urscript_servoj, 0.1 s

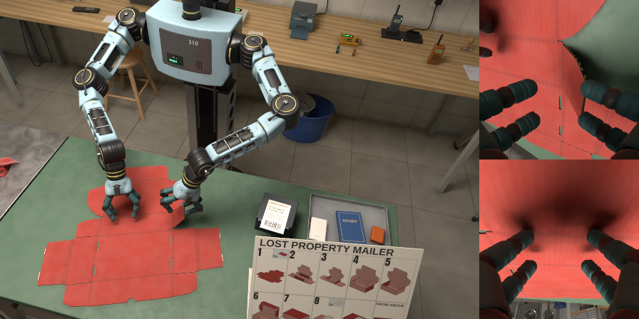R joints 65 14 -80 63 58 -59 -69, 615 -15 846, 37 22 -91, -51 86 0, 52, tips 19 -32 131, 19 36 131, -19 33 131, -19 -33 131. L joints 77 45 -93 88 83 -54 -19, 565 158 883, 27 -31 -91, -40 83 -39, 35, tips 19 26 110, 19 -26 110, -19 -26 110, -19 27 111. Torso joints 717. Base. Camera 1154 529 1882, -65 -19 -74, -33 94 5
servoj([1.1352, 0.2364, -1.3940, 1.1017, 1.0090, -1.0262, -1.2033]) # right
rq_move(136) # right
set_thumb([0.019, -0.032, 0.131]) # right
set_index([0.019, 0.036, 0.131]) # right
set_middle([-0.019, 0.033, 0.131]) # right
set_ring([-0.019, -0.033, 0.131]) # right
servoj([1.3409, 0.7875, -1.6259, 1.5392, 1.4537, -0.9359, -0.3381]) # left
rq_move(174) # left
set_thumb([0.019, 0.026, 0.110]) # left
set_index([0.019, -0.026, 0.110]) # left
set_middle([-0.019, -0.026, 0.110]) # left
set_ring([-0.019, 0.027, 0.111]) # left
set_torso([0.717])
set_base([0.000, 0.000, 0.0000])

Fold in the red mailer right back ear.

servoj([1.1211, 0.2198, -1.4020, 1.0739, 1.0002, -1.0049, -1.1996]) # right
rq_move(105) # right
set_thumb([0.019, -0.028, 0.131]) # right
set_index([0.019, 0.053, 0.131]) # right
set_ring([-0.019, -0.034, 0.131]) # right
servoj([1.3614, 0.6606, -1.6250, 1.4287, 1.4811, -0.9299, -0.3453]) # left
rq_move(169) # left
set_thumb([0.019, 0.028, 0.112]) # left
set_index([0.019, -0.027, 0.111]) # left
set_middle([-0.019, -0.027, 0.111]) # left
set_torso([0.716])
set_base([0.000, 0.000, -0.0003])
